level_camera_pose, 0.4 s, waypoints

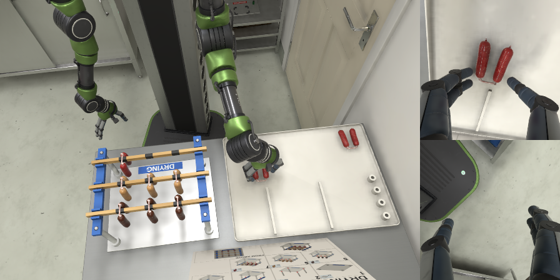R -533 1232 796, -12 99 -12, -69 -17 -70, 126, tips 0 -75 146, 12 74 147, -12 74 147. L 116 999 441, 1 100 1, 97 -1 26, 60, tips 0 39 145, 12 -37 146, -12 -38 147. Base. Camera 1820, -5 87 50, 100 6 0
R367808449488599488431483430126t500500500i500500500m500500500 L529750360501600501597499526060t500500500i500500500m500500500 B500500500

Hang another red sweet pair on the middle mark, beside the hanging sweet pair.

L529754360500600500596500526060
